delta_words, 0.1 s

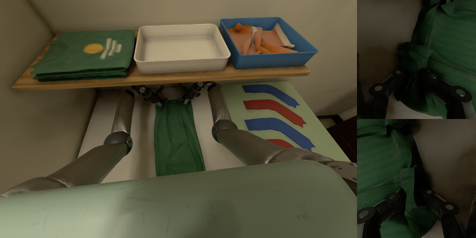R 30 687 570, -47 87 14, 13 -8 99, 1, tips 0 -19 143, 23 91 139, 0 -1 144, -23 91 139. L -116 686 550, 42 87 25, 36 9 -93, 0, tips 0 10 144, 23 -86 142, 0 -8 147, -23 -89 140. Base. Head -6 59. Camera 1458, 0 86 52, 100 0 0

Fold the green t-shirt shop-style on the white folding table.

R right 1 up 7 tipaway 1 close 1t500528486i500498501m500461465r500497502 L up 7 tipleft 1 close 1t500469480i500501501m500546462r500500500 B500500500
